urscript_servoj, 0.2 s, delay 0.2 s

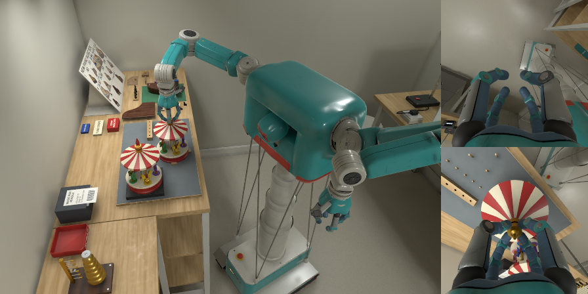R joints 69 86 -61 120 -81 88 165, 383 -360 210, 0 -1 -100, 43 90 0, 18, tips 0 -15 123, 16 0 123, 0 16 122, -16 0 123. L joints 30 133 -25 143 -56 66 -1, 232 387 255, 0 -1 -100, 82 -58 0, 30, tips 0 22 123, 22 0 123, 0 -21 123, -22 0 123. Torso joints 511. Base. Camera 803 692 1010, -41 -64 -65, -85 53 2
servoj([1.1979, 1.5054, -1.0595, 2.0888, -1.4220, 1.5430, 2.8816]) # right
rq_move(218) # right
set_thumb([0.000, -0.015, 0.123]) # right
set_index([0.016, 0.000, 0.123]) # right
set_middle([0.000, 0.016, 0.122]) # right
set_ring([-0.016, 0.000, 0.123]) # right
servoj([0.5231, 2.3142, -0.4423, 2.4941, -0.9807, 1.1521, -0.0235]) # left
rq_move(194) # left
set_thumb([0.000, 0.022, 0.123]) # left
set_index([0.022, 0.000, 0.123]) # left
set_middle([0.000, -0.021, 0.123]) # left
set_ring([-0.022, 0.000, 0.123]) # left
set_torso([0.511])
set_base([0.000, 0.000, 0.0000])

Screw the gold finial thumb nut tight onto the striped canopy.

servoj([1.1910, 1.5031, -1.0502, 2.0886, -1.4231, 1.5469, 2.7235]) # right
rq_move(202) # right
set_thumb([0.000, -0.020, 0.123]) # right
set_index([0.021, 0.000, 0.123]) # right
set_middle([0.000, 0.021, 0.123]) # right
set_ring([-0.020, 0.000, 0.124]) # right
set_index([0.021, 0.000, 0.123]) # left
set_ring([-0.021, 0.000, 0.123]) # left
set_base([0.000, 0.000, 0.0002])
